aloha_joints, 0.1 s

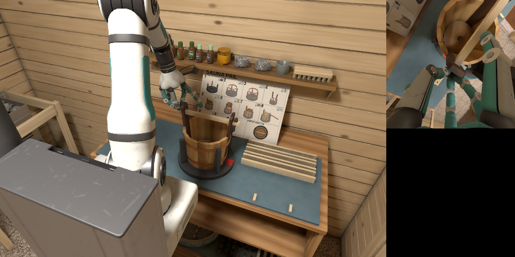R joints -21 19 107 -15 60 -133, 529 119 266, 0 -24 -97, -95 30 -7, 9, tips 0 -13 147, 89 -29 145, 8 11 146, -6 9 145, -95 -31 144. Torso joints 687. Base. Camera -260 -273 819, 73 31 -61, 38 -92 -1
[-0.363, 0.325, 1.871, -0.262, 1.048, -2.324, 0.06, 0.000, -0.013, 0.147, 0.089, -0.029, 0.145, 0.008, 0.011, 0.146, -0.006, 0.009, 0.145, -0.095, -0.031, 0.144, 0.687, 0.000, 0.000, 0.000]

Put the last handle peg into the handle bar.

[-0.363, 0.326, 1.871, -0.262, 1.048, -2.324, 0.07, 0.000, -0.014, 0.146, 0.089, -0.028, 0.146, 0.008, 0.011, 0.146, -0.007, 0.010, 0.145, -0.096, -0.031, 0.143, 0.687, 0.000, 0.000, 0.000]
